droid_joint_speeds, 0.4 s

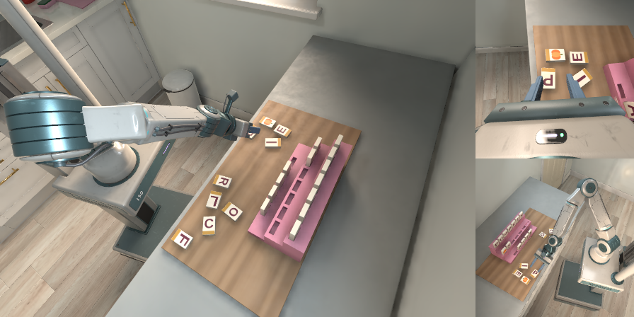R joints 38 45 67 135 42 -12 70, 472 238 69, 35 60 -73, 93 -31 19, 47. Torso joints 513. Base. Camera 670 -281 718, -26 50 -83, 95 30 -11

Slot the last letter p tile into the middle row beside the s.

[0.06, 0.19, 0.03, -0.01, 0.09, 0.05, 0.13, 0.57, 0.000, 0.000, 0.000, 0.000]
